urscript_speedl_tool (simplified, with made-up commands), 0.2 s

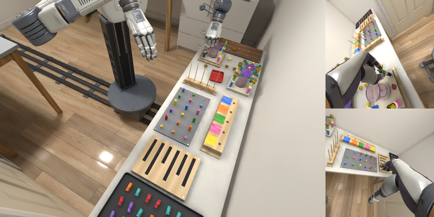R -54 428 601, 0 100 0, 61 0 -79, 96, tips 15 -12 123, 21 106 124, 4 106 125, -13 107 122, -28 104 102. L 283 623 902, 0 100 0, 37 0 93, 2, tips 15 -35 124, 16 -59 125, 6 -44 71, -10 -40 63, -21 -39 56. Base. Camera 1517, 3 81 58, 100 -4 0

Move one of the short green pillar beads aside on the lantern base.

right: speedl(in_tool([0.000, 0.000, 0.000, 0.00, 0.00, 0.00]), a=5)
right: rq_move(0)
right: set_thumb([0.000, 0.000, 0.000])
right: set_index([0.000, 0.000, 0.000])
right: set_middle([0.000, 0.000, 0.000])
right: set_ring([0.000, 0.000, 0.000])
right: set_little([0.000, 0.000, 0.000])
left: speedl(in_tool([0.000, 0.001, -0.038, 0.00, 0.00, 0.00]), a=5)
left: rq_move(253)
left: set_thumb([0.000, 0.000, 0.000])
left: set_index([0.000, 0.000, 0.000])
left: set_middle([0.000, -0.001, -0.008])
left: set_ring([0.000, 0.000, -0.005])
left: set_little([-0.001, 0.000, -0.005])
set_base([0.000, 0.000, 0.00])
